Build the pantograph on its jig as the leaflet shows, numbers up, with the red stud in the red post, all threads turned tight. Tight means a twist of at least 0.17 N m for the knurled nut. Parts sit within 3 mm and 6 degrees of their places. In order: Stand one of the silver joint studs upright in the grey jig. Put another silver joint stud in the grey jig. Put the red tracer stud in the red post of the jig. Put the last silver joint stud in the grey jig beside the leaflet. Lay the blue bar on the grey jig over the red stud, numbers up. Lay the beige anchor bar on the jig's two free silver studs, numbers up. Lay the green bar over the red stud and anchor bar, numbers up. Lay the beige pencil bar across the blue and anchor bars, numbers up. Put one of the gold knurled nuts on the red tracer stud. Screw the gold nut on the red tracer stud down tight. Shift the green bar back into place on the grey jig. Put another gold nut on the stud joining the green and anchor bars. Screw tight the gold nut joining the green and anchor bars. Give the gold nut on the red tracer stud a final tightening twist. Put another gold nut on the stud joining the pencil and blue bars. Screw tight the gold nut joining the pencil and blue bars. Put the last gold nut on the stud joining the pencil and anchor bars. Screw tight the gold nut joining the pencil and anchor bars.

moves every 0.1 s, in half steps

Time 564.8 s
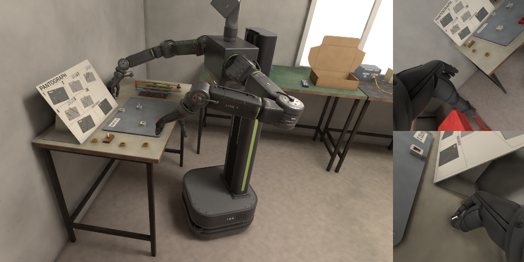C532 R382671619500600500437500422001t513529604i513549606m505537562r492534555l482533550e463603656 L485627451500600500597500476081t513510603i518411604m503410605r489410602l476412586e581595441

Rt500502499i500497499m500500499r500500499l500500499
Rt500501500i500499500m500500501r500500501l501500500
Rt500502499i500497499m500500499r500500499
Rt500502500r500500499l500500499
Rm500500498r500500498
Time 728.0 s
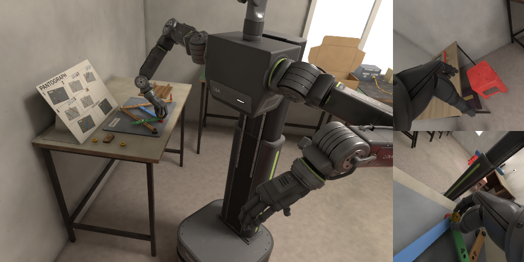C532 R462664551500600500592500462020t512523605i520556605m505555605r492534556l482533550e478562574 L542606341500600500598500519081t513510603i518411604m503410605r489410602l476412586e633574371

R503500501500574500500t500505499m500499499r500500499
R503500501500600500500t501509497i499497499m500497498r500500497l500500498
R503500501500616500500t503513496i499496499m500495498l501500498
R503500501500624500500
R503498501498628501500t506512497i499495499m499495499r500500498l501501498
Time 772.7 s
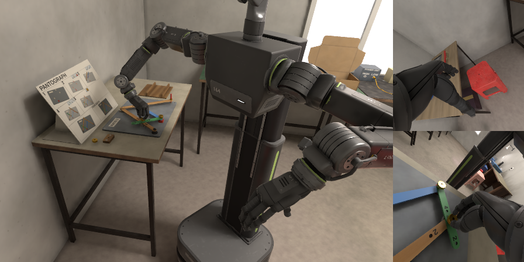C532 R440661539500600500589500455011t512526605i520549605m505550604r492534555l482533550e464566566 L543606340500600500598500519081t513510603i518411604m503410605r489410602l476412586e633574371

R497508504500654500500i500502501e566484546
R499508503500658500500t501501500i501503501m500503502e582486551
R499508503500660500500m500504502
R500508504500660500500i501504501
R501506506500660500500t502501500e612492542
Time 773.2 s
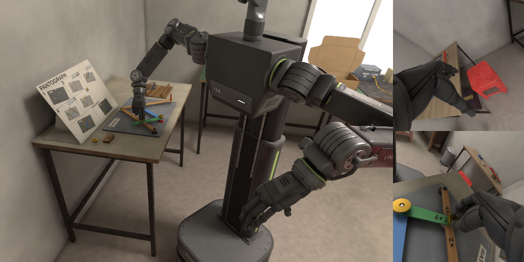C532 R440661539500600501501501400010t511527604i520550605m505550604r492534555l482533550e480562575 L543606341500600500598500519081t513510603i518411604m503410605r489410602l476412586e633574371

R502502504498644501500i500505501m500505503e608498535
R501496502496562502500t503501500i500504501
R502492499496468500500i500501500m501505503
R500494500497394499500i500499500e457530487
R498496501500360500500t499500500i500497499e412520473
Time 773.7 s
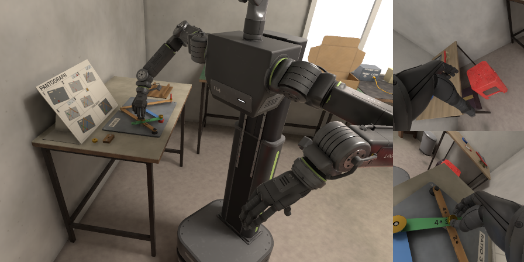C532 R440660539500600500494500400014t514528604i520553606m506555607r492534555l482533550e490564579 L543606341500600500598500519081t513510603i518411604m503410605r489410602l476412586e633574371

R498496501500348500500m500499500
R498498501499344498500m499497499
R498496501501344497500e388500445
R500498500501342497500m500498499
R502504499502342499500m500499499
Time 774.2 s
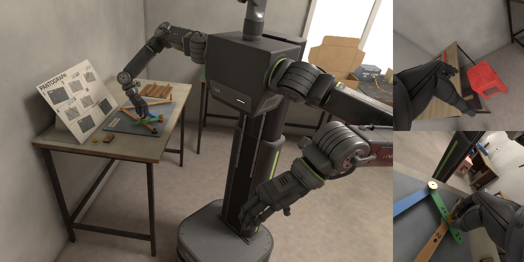C532 R440660540499600500586500449012t513527604i520551605m505552606r492534555l482533550e469565570 L542606341500600500598500519081t513510603i518411604m503410605r489410602l476412586e633574371

R500510500502358499500
R500512500502442499500
R502512499502536499500
R503510501500608500500
R501508502500642500500
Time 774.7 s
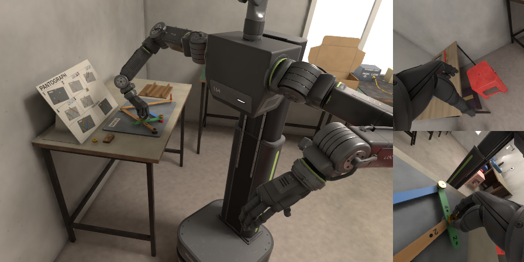C532 R440661539500600500590500456010t512527605i520550604m505550604r492534555l482533550e464566566 L543606341500600500598500519081t513510603i518411604m503410605r489410602l476412586e633574371

R499508503500656500500i500502501m500502502
R499508503500660500500t501500500m500503502e581484549
R499508503500660500500e596488550
R499508503500660500500i500503502
R500504504500660500500i500504502m501504503e612494542
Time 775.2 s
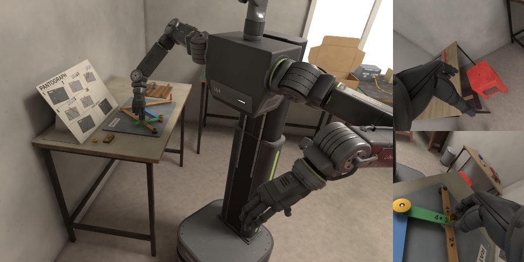C532 R440661539500600501512501401010t512527604i520549605m505550604r492534555l482533550e480562575 L543606341500600500598500519081t513510603i518411604m503410605r489410602l476412586e633574371

R500502504498644501500t501501500m501505503e605496534
R499498503496562502500i500505501
R500494500496466500500i500505501
R498494501497394499500i500501500m500504502
R498496501500360500500i500498499e415520474
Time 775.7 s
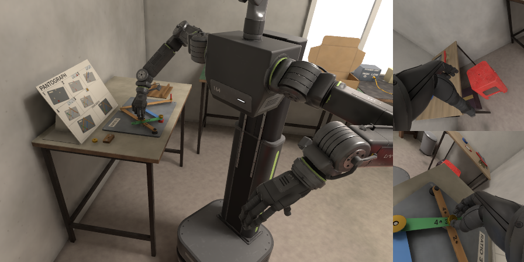C532 R440660539500600500494500400014t513527604i520554606m506554607r492534555l482533550e490564579 L543606341500600500598500519081t513510603i518411604m503410605r489410602l476412586e633574371

R499496503500348500500m499500500
R500498500500344500500m500498498
R500498500501344497500m500497498e388502445
R500500500501344497500
R500504500501344497500
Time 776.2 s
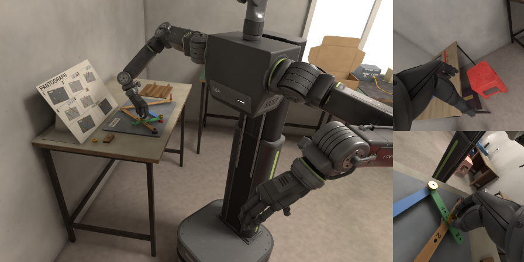C532 R440660540499600499586500449012t513527604i520552605m505552605r492534555l482533550e469566570 L542606341500600500598500519081t513510603i518411604m503410605r489410602l476412586e633574371

R500508500502358499500
R502510499502440499500
R502510499502536499500
R503510501502610499500
R501508502500642500500
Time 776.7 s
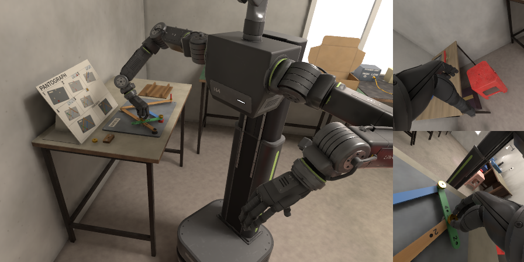C532 R440661539500600500589500455011t513527605i520550605m505550604r492534555l482533550e464566566 L543606341500600500598500519081t513510603i518411604m503410605r489410602l476412586e633574371

R499508503500654500500m500502502
R499508503500658500500
R499508503500660500500i501502501e592482548
R499506503500662500500i501503501m500503502e606488547
R500500504500662500500e617494543
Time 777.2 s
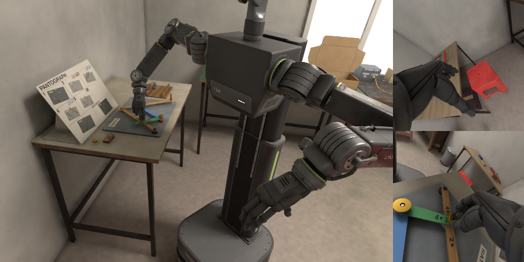C532 R440661539500600501501501400012t512526605i520552605m505550604r492534555l482533550e480562575 L543606341500600500598500519081t513510603i518411604m503410605r489410602l476412586e633574371

R500494504498652501500m500504503e610490534
R501492502496610502500i499500500
R501492502496564502500i499499500m500504503
hold
Ri500499500m500500499
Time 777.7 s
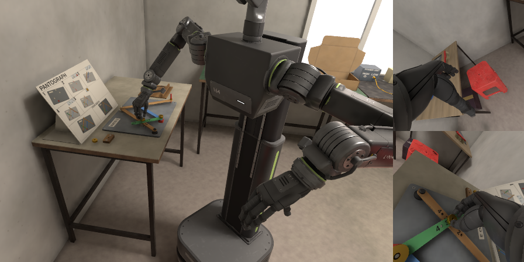C532 R440660540500600500444500417013t513527604i520552606m505554607r492534555l482533550e493560579 L542606341500600500598500519081t513510603i518411604m503410605r489410602l476412586e633575371

Rm500498498
hold
R500500500500474500500
R500500500500426500500
R499500498500382500500
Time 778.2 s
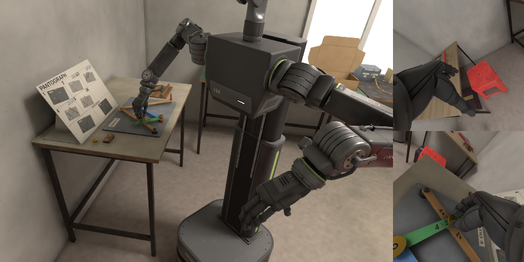C532 R440660539500600500456500410012t513527604i520552606m505552605r492534555l482533550e493561579 L543606341500600500598500519081t513510603i518411604m503410605r489410602l476412586e633575371

R500500500500356500500e424534478
R499500503500348500500
R499498503499344498500
R499498503501344497500e385498449
R498498501502342499500
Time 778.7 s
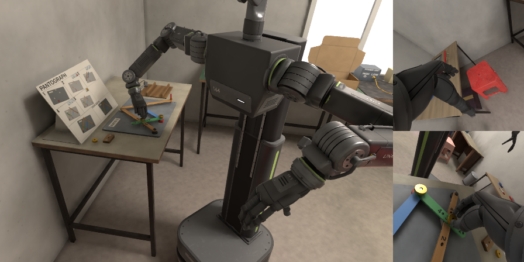C532 R440660540499600500565501424012t513527604i520552606m505552605r492534555l482533550e475566573 L542606341500600500598500519081t513510603i518411604m503410605r489410602l476412586e633574371

R500502500502342499500
R502508499501342497500
R502510499501396497500
R502510499501490497500
R500510500502576499500
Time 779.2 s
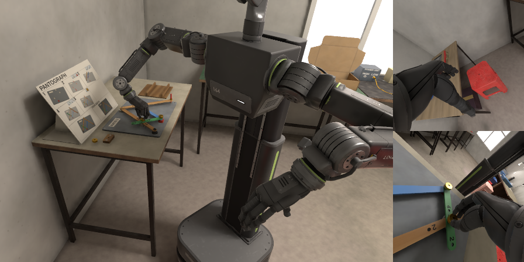C532 R440661539500600500598500481011t513527604i520551605m505551605r492534555l482533550e462567565 L542606340500600500598500519081t513510603i518411604m503410605r489410602l476412586e633574371

R501510502502630499500
R499508503500650500500m500501501
R499508503500658500500
R499508503500660500500i500502500m500502502e591484550
R499508503500660500500
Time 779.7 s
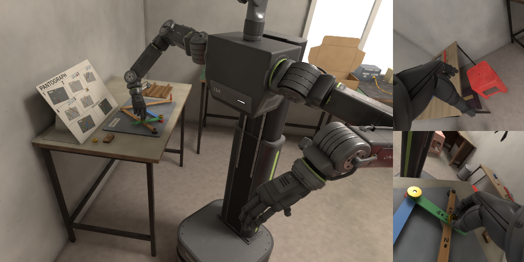C532 R440661539500600501533501406011t512527604i520550605m505550604r492534555l482533550e474563572 L543606341500600500598500519081t513510603i518411604m503410605r489410602l476412586e633575371

R500506504500660500500t501500500i500503500m500503502e612494546
R502504504500660500500e611492537
R501498502498608501500i500500501m500504503
R501494502496512500500i500499500m500504503
R501492502497424499500
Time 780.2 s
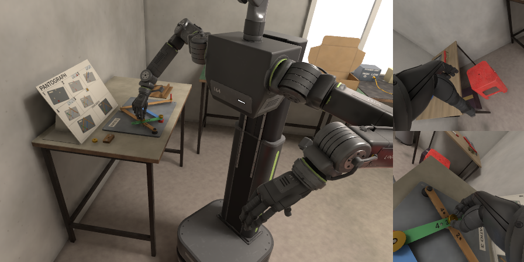C532 R440661539500600500468500405013t513527604i520552605m505552606r492534555l482533550e491562579 L543606341500600500598500519081t513510603i518411604m503410605r489410602l476412586e633574371

R498496501497372499500m500503502e437526480
R499496503500352500500m500502500
R498498501500346500500m500499499
R498496501500344500500m500498498
R498498501502344499500e393498442 Le499500498
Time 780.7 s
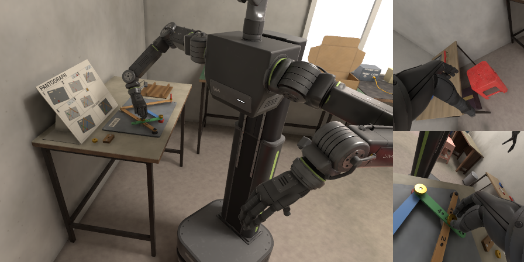C532 R440660539499600500556500417013t513527604i520552605m505553606r492534555l482533550e475566573 L542606341500600500598500519081t513510603i518411604m503410605r489410602l476412586e633574371

R500500500501342497500
R502508499501342497500m500499500
R501512497501396497500
R502512499502490499500
R503510501502576499500
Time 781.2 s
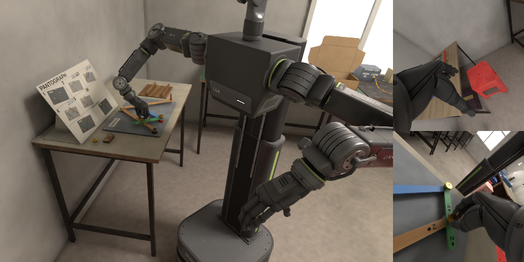C532 R440661539500600500598500481011t513527604i520551605m505551604r492534555l482533550e462566565 L542606340500600500598500519081t513510603i518411604m503410605r489410602l476412586e633574371

R502510504502630499500
R499508503500650500500m500502501e561488540 Le500498500
R499508503500658500500t500501500i501502501e579486548
R499508503500660500500t500501500m500503502e592486552
R499508503500660500500e602488549
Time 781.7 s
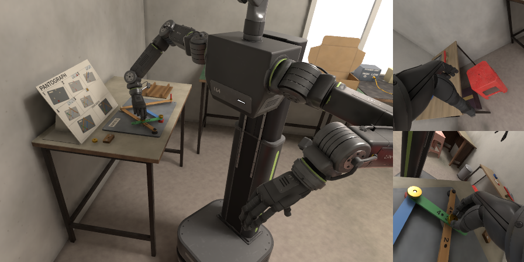C532 R440661539500600501533501406011t512526605i520550605m505550604r492534555l482533550e474563572 L543606341500600500598500519081t513510603i518411604m503410605r489410602l476412586e633574371

R500506504500660500500m500504503e611492544
R502502504500660500500t501501500i500503502e611490537
R501498502498608501500m501504503
R501494502496512502500i500504501m501505503
R498494501496426502500i500501500
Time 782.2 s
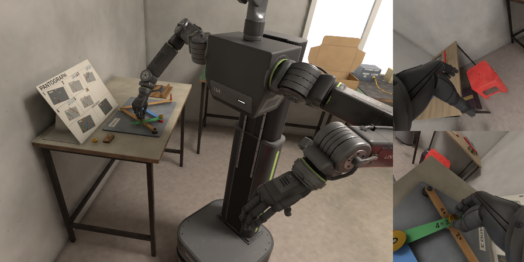C532 R440661539500600501468500405013t513527604i520553606m506552606r492534555l482533550e491562579 L543606341500600500598500519081t513510603i518411604m503410605r489410602l476412586e633574371

R498496501497374499500i500499499
R498496501499352498500e405518468
R501496502502346499500m499498499
R500496500502344499500m499497498e384500447
R500498500502342499500
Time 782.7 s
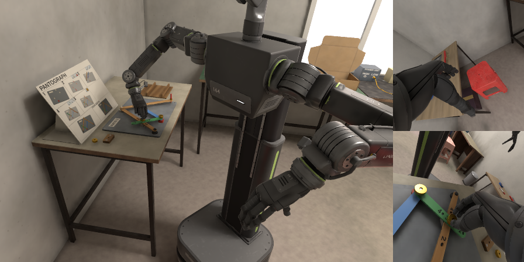C532 R440660540499600500556501417012t513527604i520552605m505553606r492534556l482533550e475566573 L542606341500600500598500519081t513510603i518411604m503410605r489410602l476412586e633574371

R500502500501342497500
R500508500501342497500
R500510500501396497500
R502512499502490499500
R502510499502578499500
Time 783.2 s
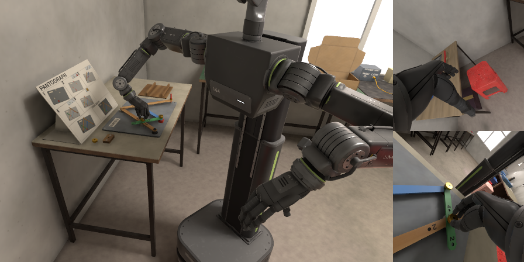C532 R440661539500600500598500481011t513527605i520551605m505551604r492534556l482533550e462566565 L542606340500600500598500519081t513510603i518411604m503410605r489410602l476412586e633574371

R501508502500630500500
R499508503500650500500
R499508503500658500500m501502502
R499508503500660500500e586484549
R499508503500660500500i500502501
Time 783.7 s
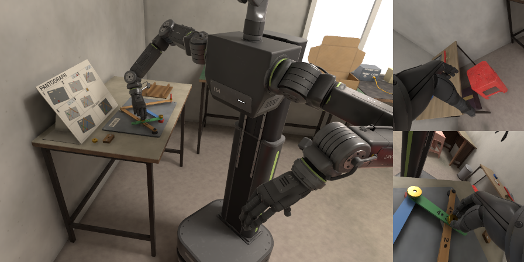C532 R440661539500600500544500410011t512527605i520550605m506550604r492534556l482533550e473563572 L543606341500600500598500519081t513510603i518411604m503410605r489410602l476412586e633574371

R500506504500660500500e609492545
R500504504500660500500m500504503e615496540
R502498504497608499500
R501494502496514500500
R500494500496426500500i500499500m500504503
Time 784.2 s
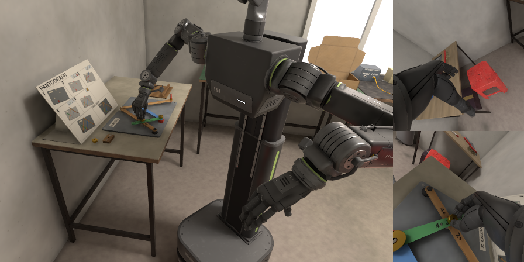C532 R440661539500600500468500405012t513527605i520552606m506552606r492534556l482533550e491562579 L543606341500600500598500519081t513510603i518411604m503410605r489410602l476412586e633574371

R498496501500374500500e435524481
R499496503500352500500m500502501
R501498502500346500500m500500499
R500496500499376498500m500498498
R500498500501424497500m500498498
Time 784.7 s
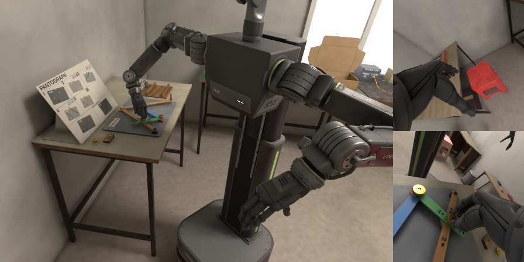C532 R440660539499600500558500419012t513527604i520551606m506553606r492534556l482533550e476566573 L542606341500600500598500519081t513510603i518411604m503410605r489410602l476412586e633574371

hold
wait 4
R501498502
hold
hold
hold
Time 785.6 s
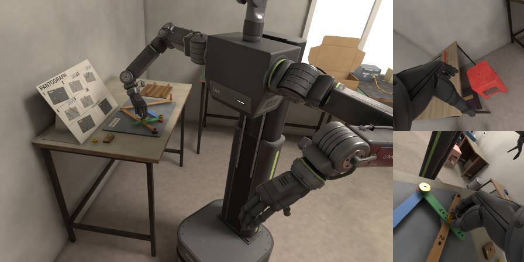C532 R440660540500600500565500424012t513527604i520551606m506552605r492534556l482533550e473566572 L542606341500600500598500519081t513510603i518411604m503410605r489410602l476412586e633574371

hold
hold
R503498501
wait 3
R501498502500466500500
R501498502500432500500e458496477
R500500500500406500500
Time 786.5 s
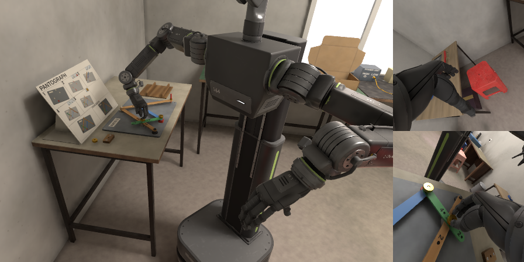C532 R440660540500600500576500435012t513527604i520551606m506552605r492534556l482533550e471566571 L543606341500600500598500519081t513510603i518411604m503410605r489410602l476412586e633574371

R500502500500396500500
R500504500500392500500
R500508500500404500500
R502510499500474500500
R502510499500554500500
